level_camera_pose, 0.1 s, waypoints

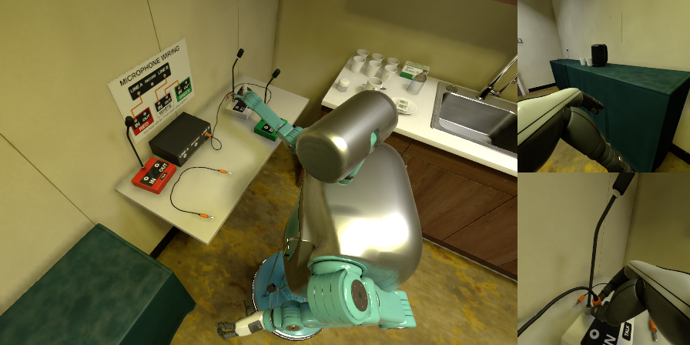R -65 836 1149, -52 74 42, 29 -31 91, 4, tips 15 32 124, 16 57 125, 7 45 63. L -30 985 136, -50 76 41, 74 14 66, 96, tips 15 12 123, 21 -106 124, 4 -106 125. Base. Camera 960, 5 80 60, 100 -6 0
R484709537448574542529469591004t500500500i500500500m500500500 L492746284450576541574514566096t500500500i500500500m500500500 B500500500

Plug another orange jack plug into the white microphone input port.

R484714539440566544543480588000t502509498i502491496 L492746284450576540574514566096
